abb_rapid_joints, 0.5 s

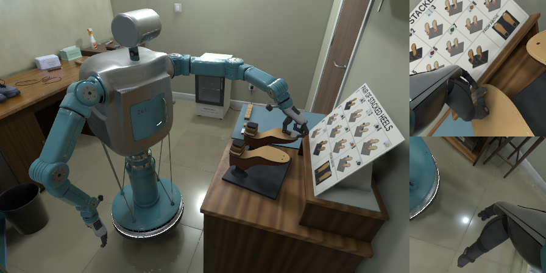R joints 31 50 -117 77 -15 -31 113, 108 -384 426, -49 -14 -86, 86 4 -50, 96, tips 15 -12 123, 21 106 124, 4 106 125. L joints 101 36 -91 60 67 -55 39, 732 310 911, 4 0 -100, -99 -14 -4, 14, tips 18 -26 106, 18 -68 109, 7 -44 65. Torso joints 222. Base. Camera 959 -607 1476, -52 66 -55, 78 62 1
T_ROB_R: MoveAbsJ [30.6,50.2,-116.5,76.5,-14.6,-31.4,113.3], vmax, fine, tool0;
T_ROB_R: g_MoveTo 96.0;
T_ROB_R: Set_thumb [15.0,-12.1,123.0];
T_ROB_R: Set_index [21.2,105.7,124.2];
T_ROB_R: Set_middle [4.1,106.4,125.3];
T_ROB_L: MoveAbsJ [100.6,36.1,-91.4,59.7,66.7,-55.4,39.4], vmax, fine, tool0;
T_ROB_L: g_MoveTo 14.3;
T_ROB_L: Set_thumb [17.8,-26.4,106.4];
T_ROB_L: Set_index [17.6,-67.7,108.7];
T_ROB_L: Set_middle [6.6,-43.7,65.1];
Set_torso [221.7];
Set_base [0.0,0.0,0.0];

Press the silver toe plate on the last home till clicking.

T_ROB_R: MoveAbsJ [30.5,50.2,-116.5,76.5,-14.6,-31.4,113.3], vmax, fine, tool0;
T_ROB_R: Set_thumb [15.0,-12.0,123.1];
T_ROB_R: Set_index [21.2,105.6,124.3];
T_ROB_R: Set_middle [4.0,106.3,125.3];
T_ROB_L: MoveAbsJ [101.8,39.3,-91.0,65.9,66.3,-58.5,41.7], vmax, fine, tool0;
T_ROB_L: g_MoveTo 14.0;
T_ROB_L: Set_thumb [17.7,-26.5,106.4];
T_ROB_L: Set_index [17.6,-66.9,108.4];
T_ROB_L: Set_middle [6.6,-43.3,74.2];
